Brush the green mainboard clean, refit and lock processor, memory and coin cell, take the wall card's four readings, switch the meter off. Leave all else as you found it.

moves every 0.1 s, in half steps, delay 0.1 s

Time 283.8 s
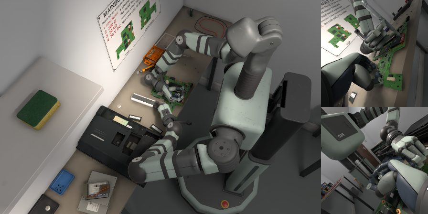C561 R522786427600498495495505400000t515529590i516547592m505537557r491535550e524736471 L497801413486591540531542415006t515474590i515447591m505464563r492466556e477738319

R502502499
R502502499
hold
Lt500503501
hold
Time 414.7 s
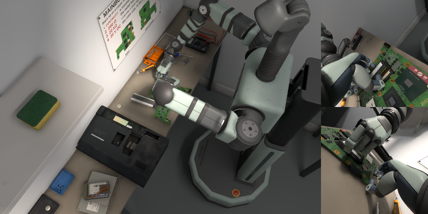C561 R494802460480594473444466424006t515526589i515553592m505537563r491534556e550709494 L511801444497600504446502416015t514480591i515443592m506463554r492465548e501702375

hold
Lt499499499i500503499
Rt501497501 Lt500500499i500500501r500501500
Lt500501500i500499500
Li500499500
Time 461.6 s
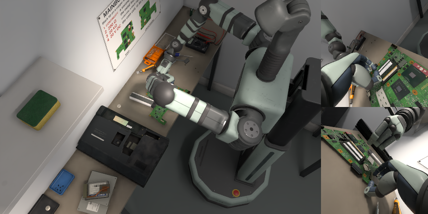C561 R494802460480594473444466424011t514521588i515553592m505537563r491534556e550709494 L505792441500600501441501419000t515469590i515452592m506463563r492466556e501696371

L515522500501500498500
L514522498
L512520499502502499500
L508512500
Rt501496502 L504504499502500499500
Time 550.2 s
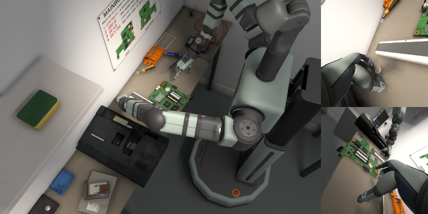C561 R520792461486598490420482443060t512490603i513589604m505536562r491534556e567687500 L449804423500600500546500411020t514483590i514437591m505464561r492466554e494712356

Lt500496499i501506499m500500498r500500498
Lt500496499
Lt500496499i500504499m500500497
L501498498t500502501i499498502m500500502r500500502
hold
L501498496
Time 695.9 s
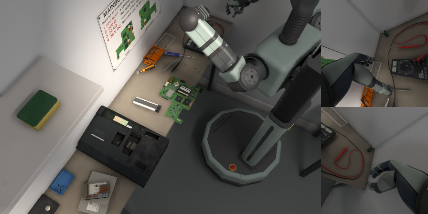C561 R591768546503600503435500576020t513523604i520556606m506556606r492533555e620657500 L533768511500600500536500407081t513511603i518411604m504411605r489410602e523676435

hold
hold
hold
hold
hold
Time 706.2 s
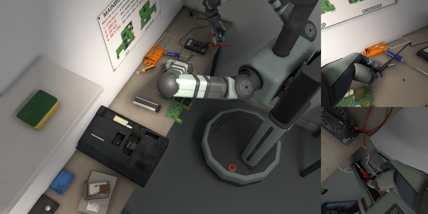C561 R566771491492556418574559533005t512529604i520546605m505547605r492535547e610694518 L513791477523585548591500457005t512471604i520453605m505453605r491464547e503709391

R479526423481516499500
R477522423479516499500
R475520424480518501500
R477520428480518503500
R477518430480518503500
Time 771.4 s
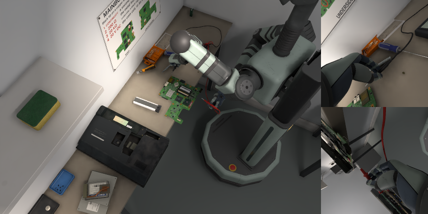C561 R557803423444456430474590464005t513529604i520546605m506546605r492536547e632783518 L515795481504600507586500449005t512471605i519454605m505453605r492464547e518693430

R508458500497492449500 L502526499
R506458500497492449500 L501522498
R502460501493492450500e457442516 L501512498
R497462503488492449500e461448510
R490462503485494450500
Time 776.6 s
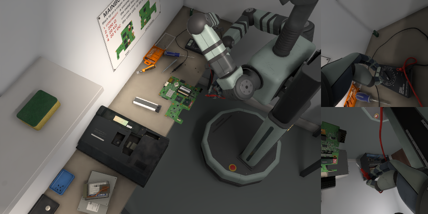C561 R555784424435500424558564450005t513529604i520546605m506546605r492536547e612757526 L546784517500600500539500408026t512480604i520442605m506442605r492466555e534691446

L501528496500496500500t500507500i500493500m500493500
L501534496500494500500t500508500i500492500m500492500
L501532498
L501532496
L501528498
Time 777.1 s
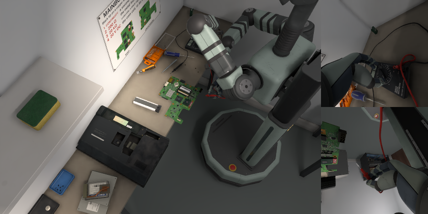C561 R555784424435500424558564450005t513529604i520546605m506546605r492536547e612757526 L546791517500600500542500409041t512487604i520434605m506434605r492466555e534695449

L501516498
hold
L501500498
hold
Lt500497500i500502500m500502500
Lt500494500i500505500m500505500
Lt500491500i500508500m500509500
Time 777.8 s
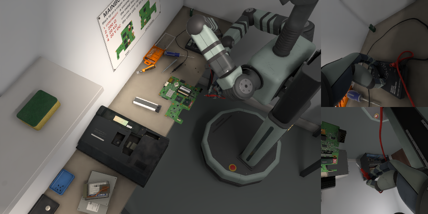C561 R555784424435500424558564450005t513529604i520546605m506546605r492536547e612757526 L546795516500600500542500409042t512488604i520433605m506433605r492466555e533697451

Lt500490500i500510500m500511500
Lt501488498i499506499m499505499r500500499
Lt502477493i498510497m499510496r500500498
Lt504467486i498514495m499514493
Lt504469487r500500497
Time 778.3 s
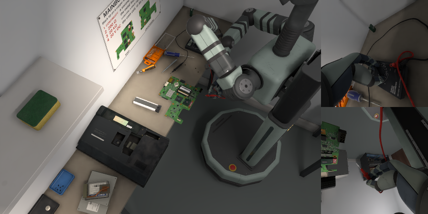C561 R555784424435500424558564450005t513529604i520546605m506546605r492536547e612757526 L546795516500600500542500409026t512480604i520442605m505440605r492466554e533697451

Lt504468486i498516495m500517493
Lr500500498
Lr500500498
L500504500r500500498
L500506500
Lr500499498
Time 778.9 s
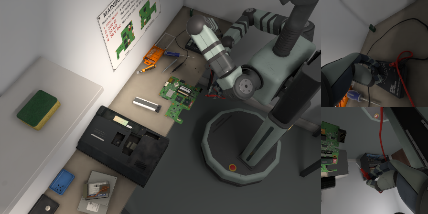C561 R555784424435500424558564450005t513529604i520546605m506546605r492536547e612757526 L546795516500600500542500409025t512478604i520442605m505440605r492466550e533697451

hold
hold
L500506500498520501500
L500506500498542501500r500499499
L499506498500556500500
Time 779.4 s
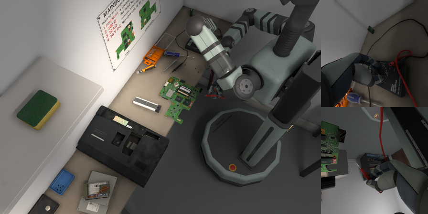C561 R555784424435500424558564450005t513529604i520546605m506546605r492536547e612757526 L546795516500600500534500406024t513478604i520443605m505440605r492465548e532697450

L499506498500564500500
L500508500498566501500
L500508500498566501500
L500508500498568501500
L500508500500568500500e481528497
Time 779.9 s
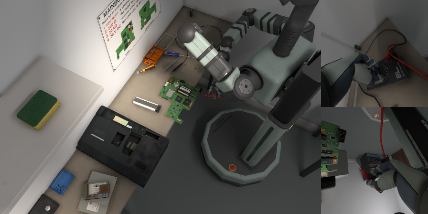C561 R555784424435500424558564450005t513529604i520546605m506546605r492536547e612757526 L545795516500600500478500402024t514478604i520443605m505440605r492464547e523699443

L500508500500568500500
L500508500498566501500t500468486m500516494r499499499
L501508502498566501500
L502508499500566500500
L502508499501560502500
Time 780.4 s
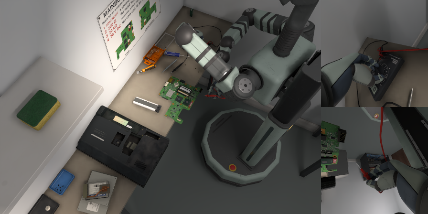C561 R555784424435500424558564450005t513529604i520546605m506546605r492536547e612757526 L545795517501600500427501432024t514478604i520443605m504440605r491464547e522704444

L502508501499552502500
L502508501499532502500
hold
L502508499
hold
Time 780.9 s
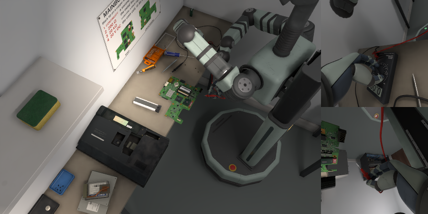C561 R555784424435500424558564450005t513529604i520546605m506546605r492536547e612757526 L545795517500600500410501457024t513478604i520442605m504440605r491463546e524707449

hold
L502506499t501471488i498515496m500516494
L502504501t500486496i499507498m500507498
L502502501t501500500i500499500m500501500
L502500501t501500500m500499500
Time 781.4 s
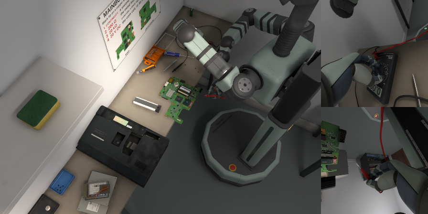C561 R554784424435500424558564450005t513529604i520546605m506546605r492536547e612757526 L545795517500600500410500457025t512479604i520443605m505440605r491463546e524707449

Lt501500500i500498500
L502496499500500500500t500500499m500498500
L502482499t500501500i500497500m500497500
L502468499t500506500i499493501m500494500r500501501
L502474499t500508500i499491500m501493499r500502505
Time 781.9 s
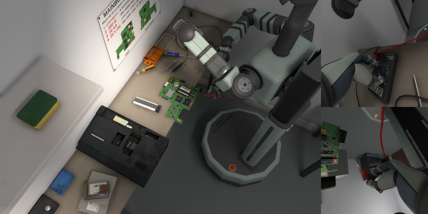C561 R554784424435500424558564450005t513529604i520546605m506546605r492536547e612757526 L545792517500600500410500457030t513481604i521440605m504437605r491463546e525706449

Lt500505500i499494500m501496500r501502506
Li500499500m501500500r501502506
Li500502500m500503500r500501504
L501494498t500497500i500501500m500501500r500500503
L498468494500494500500t500495500i500504500m500503500
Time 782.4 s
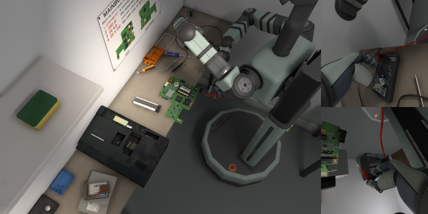C561 R554784424435500424558564450005t513529604i520546605m506546605r492536547e612757526 L545790517500600500410500457041t513487604i520434605m505434605r492466554e525704448

L491444488500480500500t500492500i500507500m500506500
L473452470500448500500t500496500i500509500m500510500
L458476453500418500500t500497500i500504500m500505500e465456416
L449492441500402500500t500497500i500504500m500505500e465462408
L447496442500398500500e476468419
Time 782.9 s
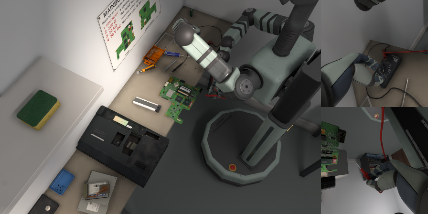C561 R555784424435500424558564450005t513529604i520546605m506546605r492536547e612757526 L538782510501600500437500422026t513480604i520442605m505442605r492466555e521695436

L447500442499398502500t500501500i500499500m500500501e490472439
L450506443499398502500t500492498i500504499m500504499r500500499
L450514443500396500500t500500501i500501500m500501500r500500501
L448520446500396500500t500495499i500502500m500503499r500501500
L448526446501398502500t501485495i499507498m500508497r500500499
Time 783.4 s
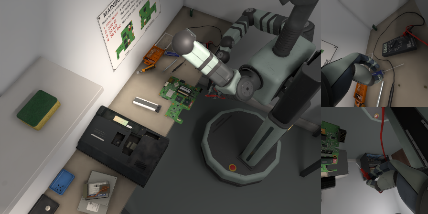C561 R554784424435500424558564450005t513529604i520546605m506546605r492536547e612757526 L524784494501600500526500404018t513476604i520445605m505445605r492466555e518687421

L451528447501402502500t500501500i500499500m500499500r500500501
L459526455500418500500m500497501r500500501
L471518468500438500500r500500501
L485510481500464500500
hold
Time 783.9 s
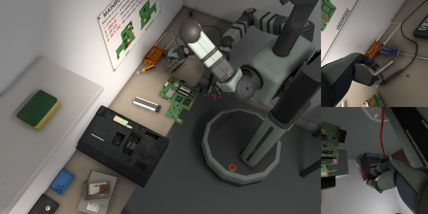C561 R554784424435500424558564450005t513529604i520546605m506546605r492536547e612757526 L512790483500600501584500445019t513476604i520445605m505445605r492466556e525685431

hold
L502500499499500502500
hold
L502498501500500500500
L504500499500502500500
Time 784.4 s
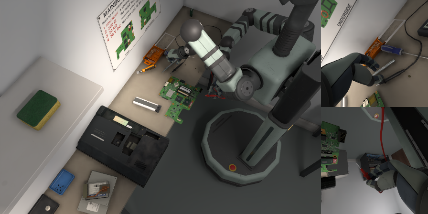C561 R554784424435500424558564450005t513529604i520546605m506546605r492536547e612757526 L512790483500600500585500447020t513477604i520444605m505444605r492466556e526686433

L509514494500514500500
L515528488500528500500
L517536487500532500500
L515538488500528500500
L509536494500516500500
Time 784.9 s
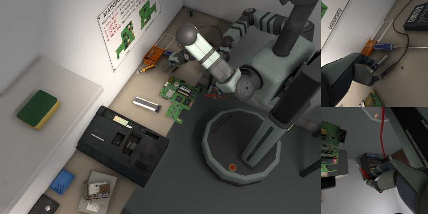C561 R554784424435500424558564450005t513529604i520546605m506546605r492536547e612757526 L515796481500600500574500433020t513477604i520444605m505444605r492466556e522689431

L506530498e480530503
L502516499e488520503
L502504499500500500500
hold
Lt500495499i500501500m500502499r500500499
Lt501489497i499504499m500505498r500500498
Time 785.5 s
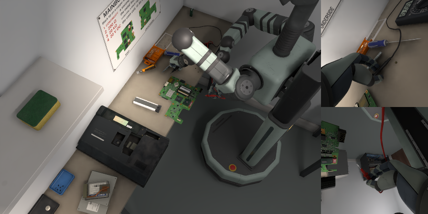C561 R555784424435500424558564450005t513529604i520546605m506546605r492536547e612757526 L515801480500600500571500429020t513477604i520444605m505444605r492466556e518694431

L502502499t502485496i499506499m500507498r500500497
L501500498t501489497
Lt500497500i500503500m500502500r500500498
Lt500498500i500503499m500503499r500500498
Lt500497499r500500498
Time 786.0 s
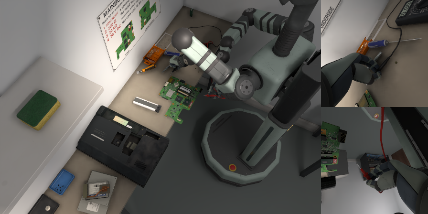C561 R554784424435500424558564450005t513529604i520546605m506546605r492536547e612757526 L515801481500600500571500429007t514467602i519448605m505449604r492466553e518694431

Lt500495499i500503499m500504499r500500498
Lr500500498
Lr500500498
Lt500494498i500503500r500499498
Lm499504499r500499498
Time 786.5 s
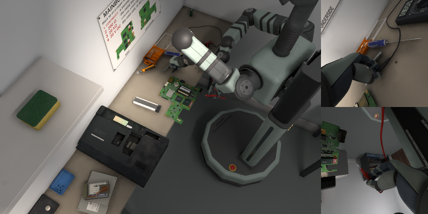C561 R554784424435500424558564450005t513529604i520546605m506546605r492536547e612757526 L515801480500600500571500429006t513468603i520449604m506450604r492466550e518694431

hold
Li499503499r500499499
hold
hold
L502482499501498498500
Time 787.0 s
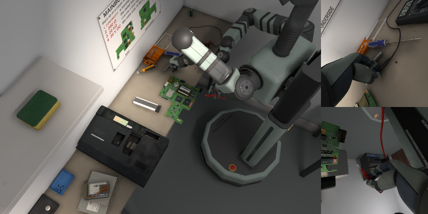C561 R554784424435500424558564450005t513529604i520546605m506546605r492536547e612757526 L515801480500600500571500429006t513468603i519449605m505450604r492465547e518693431

R498498501 L499466498504496493500
R478496512499506498500 L497466497510490485500
R459494523497512497500 L494478491514484476500
R444494531497514495500 L491486490516482469500
R439494535497516495500 L489488490518482468500
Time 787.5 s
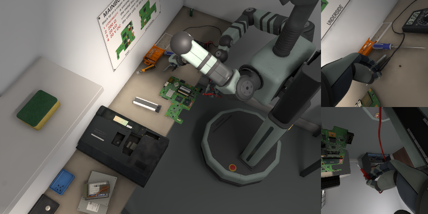C561 R550783427432500427557563447005t513529604i520546605m506546605r492536547e612756526 L515795480511599506575496434006t513468603i519449605m505450604r492464547e516691421

R440494533497516495500 L492490492518480468500
R442498532497514497500 L494488491518480468500
R446502531498512499500 L494488491517482471500
R448506530498514499500 L494490491516484473500
R451508527498512499500 L497494495510490483500
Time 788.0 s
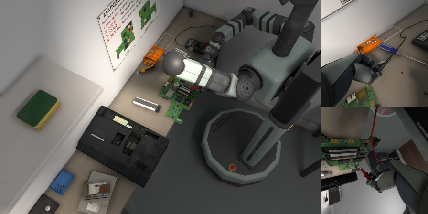C561 R533783436423501436552559438005t513529604i520546605m506546605r492536547e610754525 L513792478536590526582482446006t513468603i519449605m505450604r492464547e508696402

R455510525499512498500
R455510526499512498500
R461510523499510498500
R477506514500506500500
R493500504
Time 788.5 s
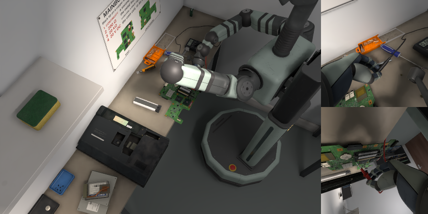C561 R521786444417502445546557432005t513529604i520546605m506546605r492536547e606755522 L512792478542585531583478449006t513468603i519449605m505450604r492464547e507698398

R502498499
hold
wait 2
L504498501
hold
L504500501
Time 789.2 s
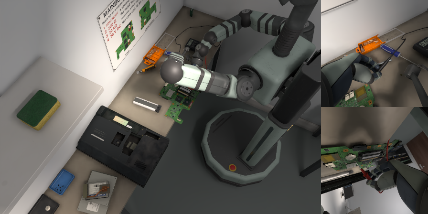C561 R519786444416502446545557432005t513529604i520546605m506546605r492536547e606755522 L513792478541585531583478449006t513468603i519449605m505450604r492464547e507698398

hold
hold
hold
L500506500t500493497m500505498r500499499
L499514502
R499504502 L499516502
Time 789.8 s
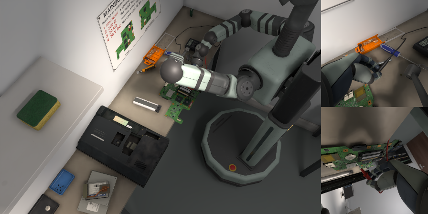C561 R519786444416502446545557432005t513529604i520546605m506546605r492536547e606755522 L513793478541585531583478449006t513468603i519449605m505450604r492464547e507699398

R493512506 L501510502
R495514503 L502506499
R499512502
R501512502
R502510501
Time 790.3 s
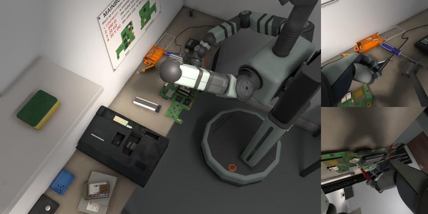C561 R518789445416502446545557432005t513529604i520546605m506546605r492536547e605756521 L512795478541585531583478449006t513468603i519449605m505451604r492463546e506700400

hold
hold
hold
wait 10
R507484496500498500500e502500499 L502484499
R514470492 L502466501501500502500
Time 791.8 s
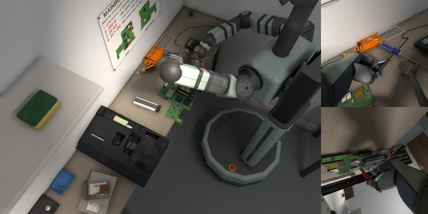C561 R518790445416502446545557432005t512529604i520546605m506546605r492536547e605756521 L512795478541585531583478449006t513468603i519449605m505451604r492463546e506700400

R537468482501494502500 L500450515502504506500
R558474470501488502500 L497442528500508508500
R567478463501486502500 L493436545501512512500
R569484463501486504500 L491436558502516516500e518472530
R569490463501484504500 L492442570502520516500
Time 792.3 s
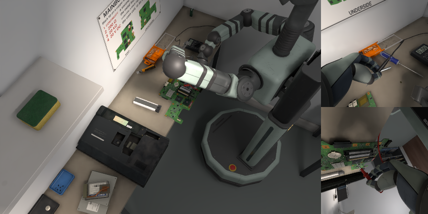C561 R528784439420502440550558436005t513529604i520546605m506546605r492536547e609755524 L511783484538587530582484445006t513468603i519449605m505451604r492463546e510693401

R569494463503482503500 L495446580504522514500
R569500463503482505500 L498450585504522514500
R567504463503484505500 L500452587504522514500
R565506464503484505500 L502452586503522512500
R558506468503486505500 L504452584501524510500
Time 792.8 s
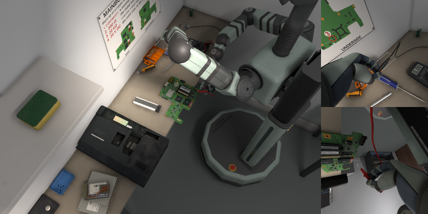C561 R546783429430500429556562445005t513529604i520546605m506546605r492536547e612756526 L509769505532591525571495429006t513468603i519449605m505451604r492463546e515688414

R536502480503490503500 L506452585501524510500
L510450584500524508500
L514448585500524506500
L516448583498524507500
L516454574498522507500
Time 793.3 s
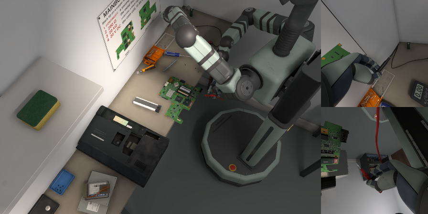C561 R554784424435501424559564450005t513529604i520546605m506546605r492536547e612756526 L511757527530594519553500415006t513468603i519449605m505451604r492463546e522687430

L513460563497520505500
L508476537499512502500
hold
L501496498
hold
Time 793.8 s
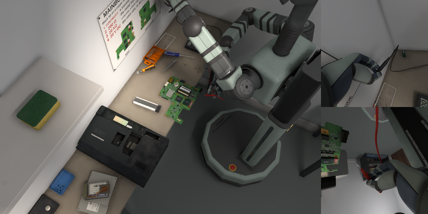C561 R554784425435500424558564450005t513529604i520546605m506546605r492536547e612756526 L514749540528595512541499409006t513468603i519449605m505451604r492463546e529691442

L501498498
hold
hold
L523476508506498500500t499493498i500502500
L546450517513496501500
L563432525517494502500
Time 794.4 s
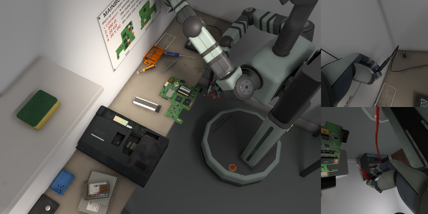C561 R554784425435501424559564450005t513529604i520546605m506546605r492536547e612756526 L515748541528595514542501409006t513468603i519449605m505451604r492463546e529690442

L565428528518494504500
L567426528518494504500
L567426528519494501500
L568428523519494501500
L569426519519492503500
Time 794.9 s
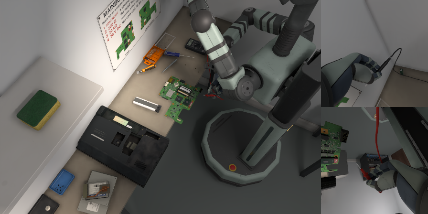C561 R554784425435500424558564450005t513529604i520546605m506546605r492536547e612756526 L531729548526592530546516413006t513468603i519449605m505451604r492463546e537681440

L572426514520492505500
L574426513520492505500
L574430513522492506500
L573444516522494506500e539488506
L549500520516506512500
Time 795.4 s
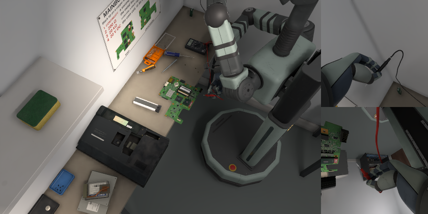C561 R554784425435500424558564450005t513529604i520546605m506546605r492536547e612756526 L550710553519585549551533421006t513468603i519449605m505451604r492463546e549673439

L518556522509516516500
L491590519500522516500
L475598513498524515500
R501500498 L467594507495524514500i500504499m500505498
L463590502493526512500
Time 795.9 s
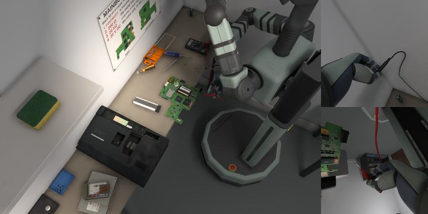C561 R554784425435500424558564450005t513529604i520546605m506546605r492536547e612756526 L554723559515584552535544417006t513468603i519449605m505451604r492463546e547679444

L460592498491528513500
L460592496489530513500
L466594490485532514500
L473592484481532515500
L483592476477534516500
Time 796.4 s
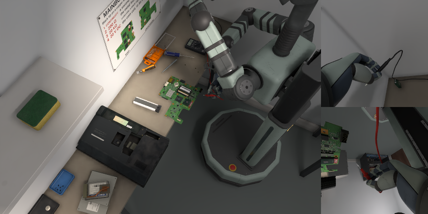C561 R554784425435500424558564450005t513529604i520546605m506546605r492536547e612756526 L543748559517590539507538408006t513468603i520450605m505451604r492463546e537691449

L490592472473536515500
L497584472473534514500
L498570476476528513500
L500542484486516508500t500492497
hold
